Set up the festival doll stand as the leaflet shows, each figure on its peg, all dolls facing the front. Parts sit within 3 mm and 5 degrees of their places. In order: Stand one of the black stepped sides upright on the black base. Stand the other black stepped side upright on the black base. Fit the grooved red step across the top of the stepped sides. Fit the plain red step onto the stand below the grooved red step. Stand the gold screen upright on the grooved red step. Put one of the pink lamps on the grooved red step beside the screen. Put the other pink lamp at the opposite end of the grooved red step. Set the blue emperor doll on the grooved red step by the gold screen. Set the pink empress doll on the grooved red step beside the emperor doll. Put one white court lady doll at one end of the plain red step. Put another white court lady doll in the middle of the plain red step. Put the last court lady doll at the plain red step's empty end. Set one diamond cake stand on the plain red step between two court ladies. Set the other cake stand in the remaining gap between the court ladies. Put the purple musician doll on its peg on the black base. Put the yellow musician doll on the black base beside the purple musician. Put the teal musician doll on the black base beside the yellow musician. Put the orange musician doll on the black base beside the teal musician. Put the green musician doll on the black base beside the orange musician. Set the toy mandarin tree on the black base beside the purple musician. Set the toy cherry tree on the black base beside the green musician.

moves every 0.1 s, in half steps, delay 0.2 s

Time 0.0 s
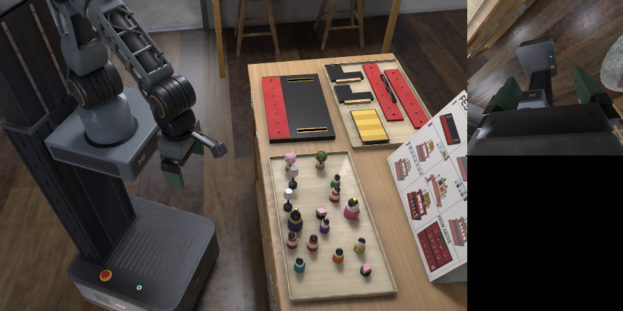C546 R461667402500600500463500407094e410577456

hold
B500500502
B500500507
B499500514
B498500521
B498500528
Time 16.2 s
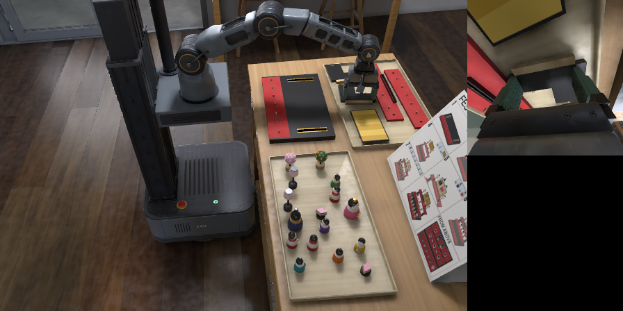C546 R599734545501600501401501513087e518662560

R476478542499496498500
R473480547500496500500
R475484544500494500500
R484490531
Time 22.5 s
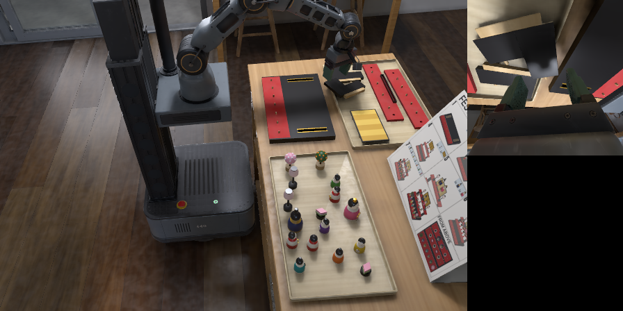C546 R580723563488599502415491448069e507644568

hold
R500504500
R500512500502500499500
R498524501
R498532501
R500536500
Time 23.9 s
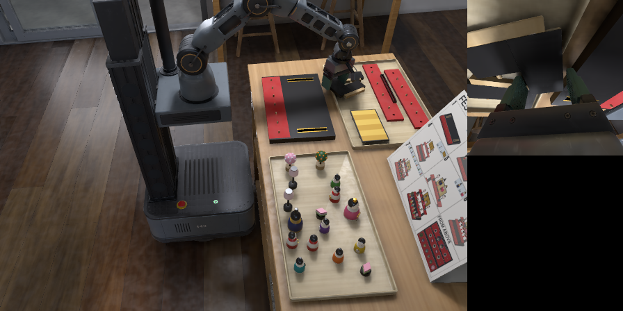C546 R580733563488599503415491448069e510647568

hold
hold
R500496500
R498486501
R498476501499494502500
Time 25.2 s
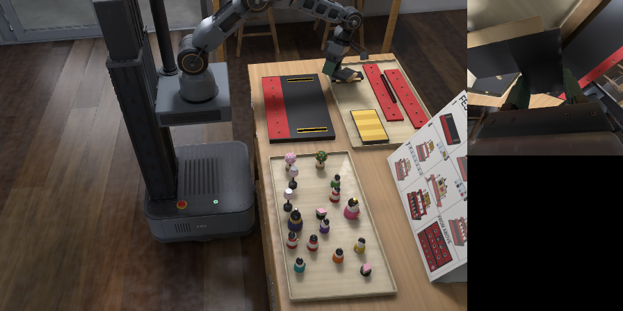C546 R573718565468591474465463414057e509647576

R477466508480432547500
R480470510480434547500
R480474510478438549500
R480476510476442550500
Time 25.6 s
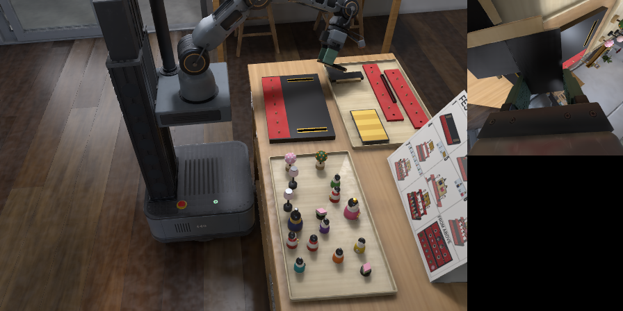C546 R569710567462575446520449416057e509647581

R482482509474444550500
R482488511472448551500
R483496513470452551500
R483502513470454551500
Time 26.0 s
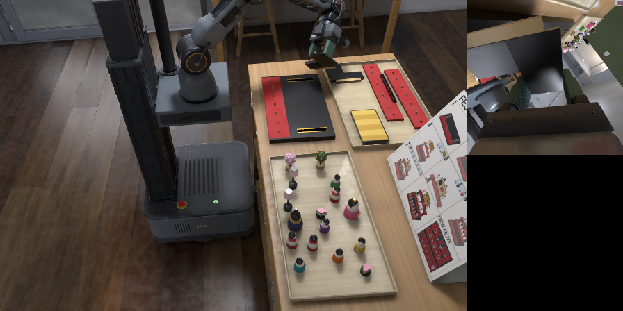C546 R564705569471545415576457452057e505646590

R483508513467458548500
R485512512468464544500
R489516511472474534500
R492516508480482524500
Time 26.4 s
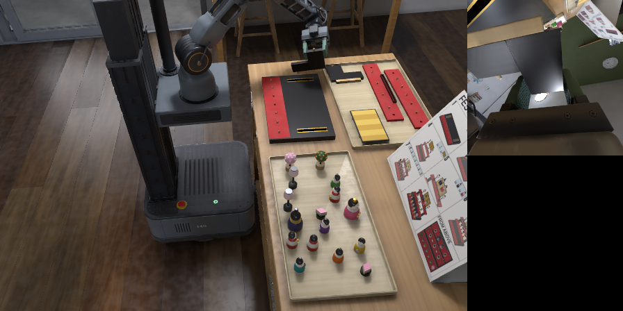C546 R561706572489518402597480485057e504646595

R495518505488490516500
R496514501
R498508501498500501500
R500502500500500500500
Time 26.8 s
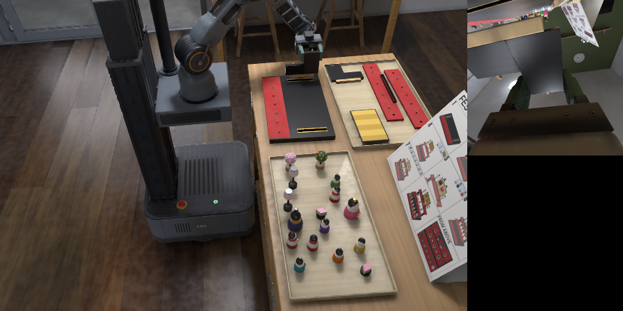C546 R559710574502500400600500502057e505649598

hold
hold
hold
hold
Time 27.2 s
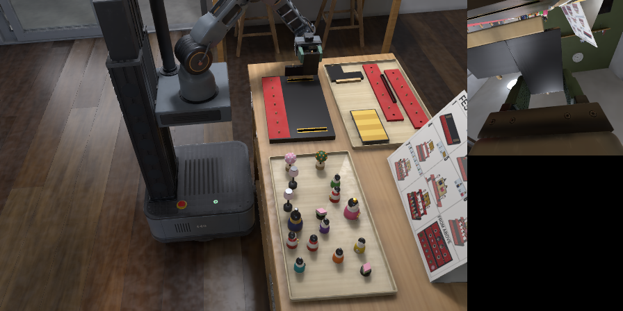C546 R559710574502500400600500502057e505649599

hold
R500502500
R500504500
R500506500498498501500
R499504498
R498506499
R498508501
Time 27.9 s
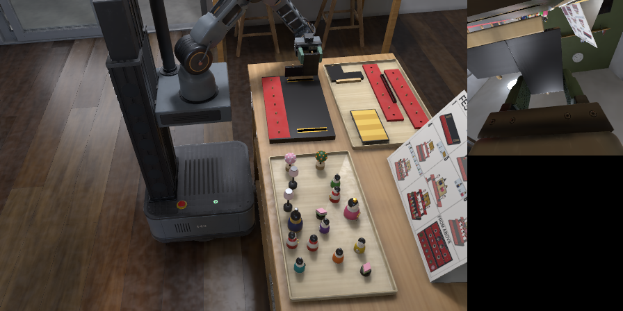C546 R559711574503500400600500503057e505650599

R500508500
R500508500
R500508500
R500510500
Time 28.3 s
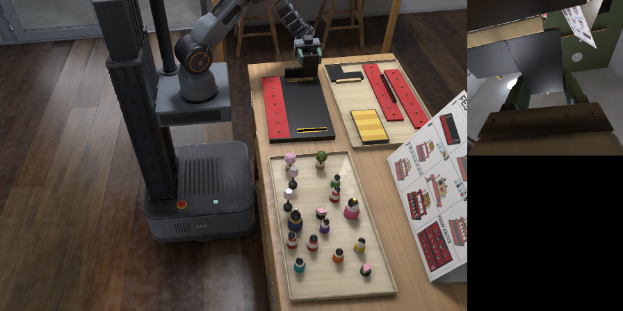C546 R558713574503500400600500503057e506650599

R499510498
R499510498
R499508498
R500508500
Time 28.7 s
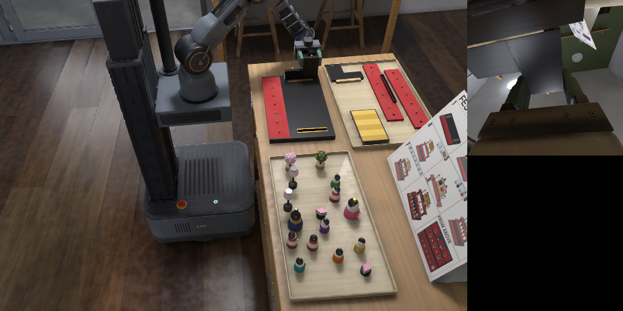C546 R558715574503500400600500503057e507652600

R500506500
hold
hold
R500500500500500500500
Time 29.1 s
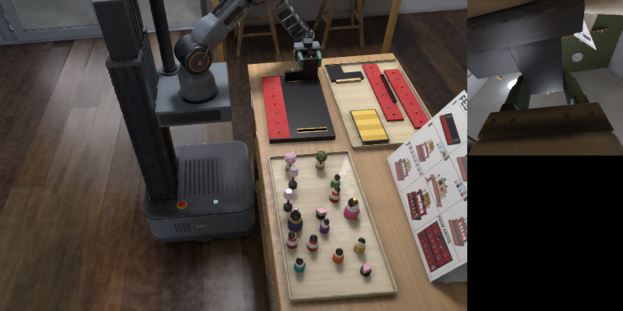C546 R558716574503499400600500503057e507653600

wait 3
R502500499500500500516
hold
R500500500
hold
hold
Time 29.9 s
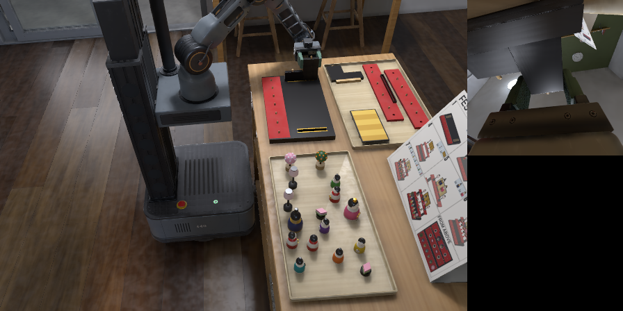C546 R559716574503499400600500503061e507653600

hold
R500498500
R499490498
R499482498501500502500
R499472498
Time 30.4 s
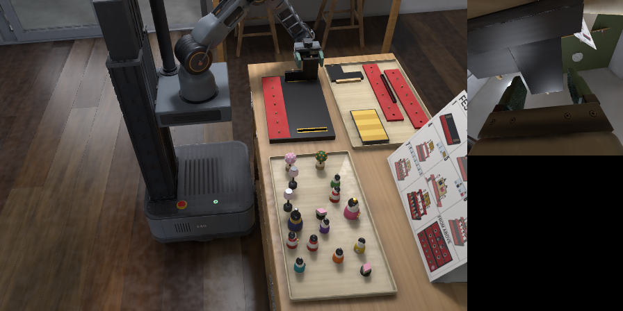C546 R558716574503499400600500503073e507652600

R500466500502500499500
R500464500
R501466502503502495500
R503468505505506488500
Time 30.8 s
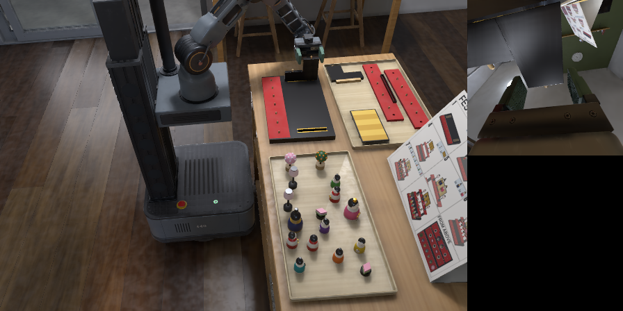C546 R558710574503500400600500503073e505649599

R507474511511510478500
R512484515520516466500
R516494521525524454500
R520506521527530447500
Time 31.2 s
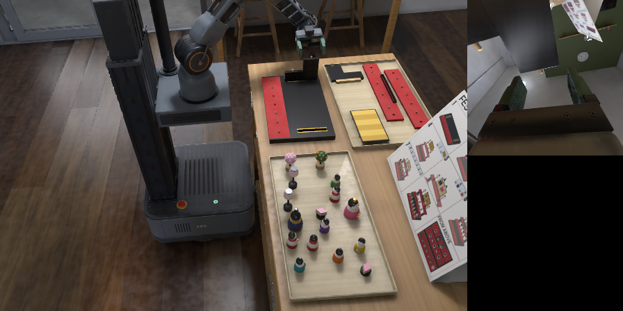C546 R559703575499505400600491498073e502646597

R522514521528536443515
R526518518528538441500
R529520515525542439500
R530522511522544442500
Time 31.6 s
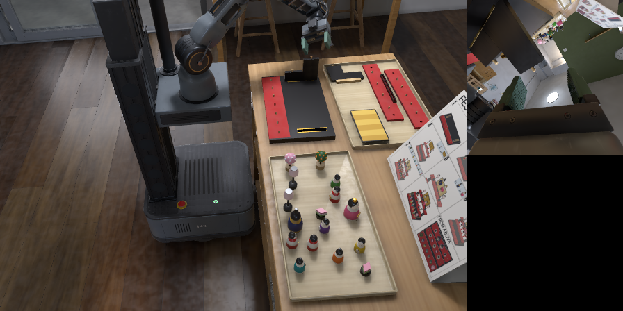C546 R564704580482532407582453468073e506649596

R533522506522546442500
R532522502520550443500
R532522497520554445500
R532522496519556447500
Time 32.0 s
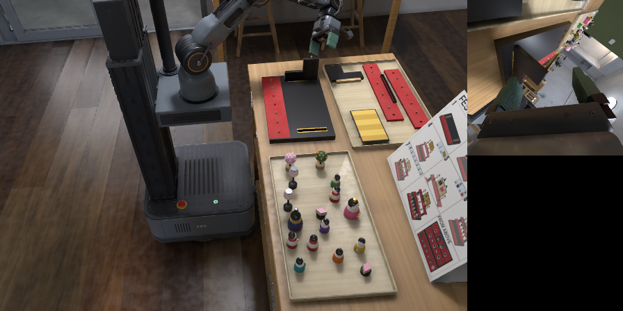C546 R570709582473554421545434439088e509652594

R531520494519558447500
R531522492518560450500
R533522491519562454500
R533520491519564456500
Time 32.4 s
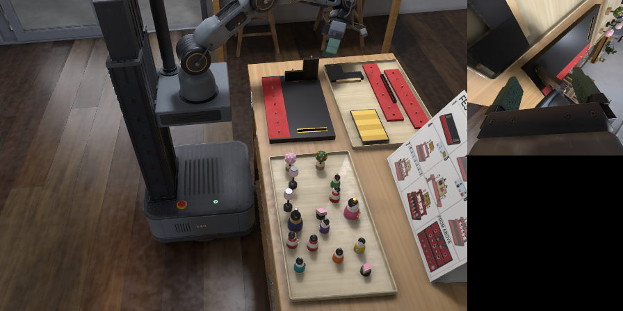C546 R577713582470577443486438423088e513655589

R533518491520568457500
R535518491520568459500
R535518493521568463500
R534518495522568467500
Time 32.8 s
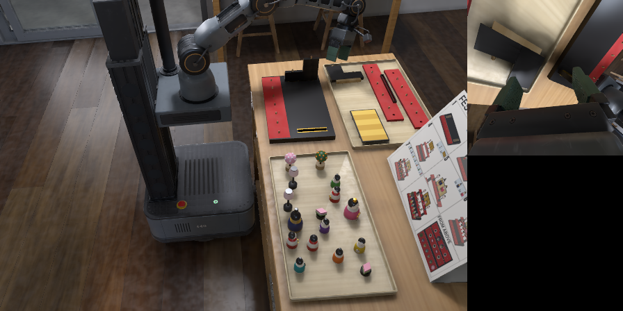C546 R584718580478592469432462437088e514654582

R532516497521562470500
R527514499518548476500
R519514501513534486500
R511512501506520492500
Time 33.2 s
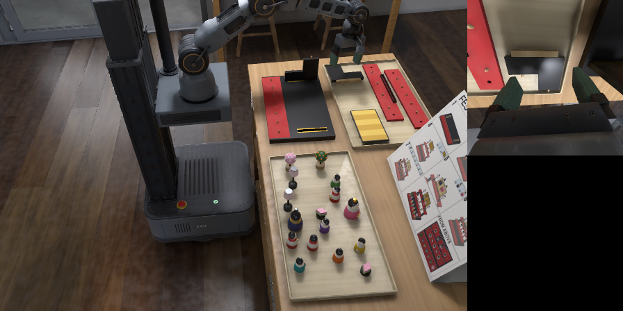C546 R593722579495600494402494480088e513652576

R504508501503508497500
hold
hold
hold
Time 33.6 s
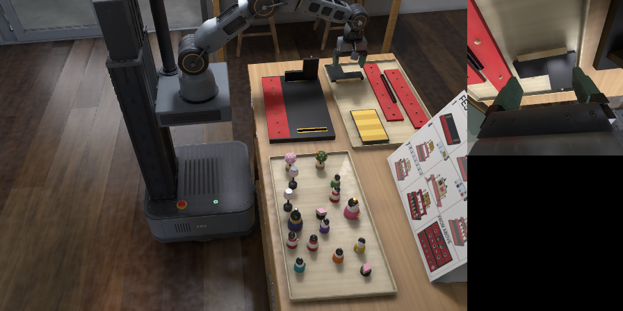C546 R595724579499600500400499493088e514653575

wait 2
R500504500499500498500
R500510500501498498500
R498520501501496498500
R498530499501498496500
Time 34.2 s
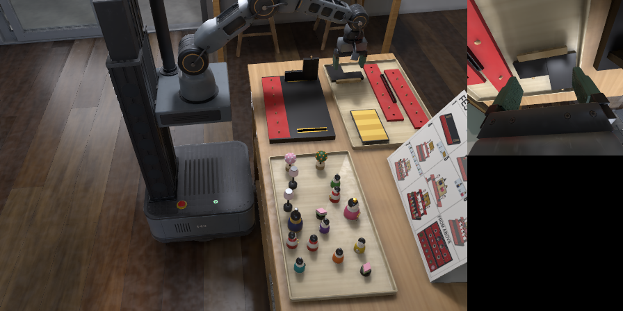C546 R595725579500600500400500493088e514653575

R500534500501498498500
R500530500
R500522500
R498512501
